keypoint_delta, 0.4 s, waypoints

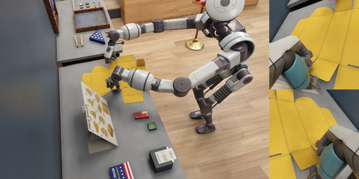R -237 1263 1539, 8 99 9, -60 12 -79, 9, tips 23 24 133, 30 52 80, 8 54 93. L -191 1260 1199, 10 99 -8, 79 -13 -59, 8, tips 23 -24 133, 30 -52 80, 8 -54 93. Base. Camera 1303, -1 72 69, 100 2 0

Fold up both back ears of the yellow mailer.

R510478491480505472485498479t501502500i500500500m500500500 L508480511472506520479499515t501499500i500500500m500500499 B500500500
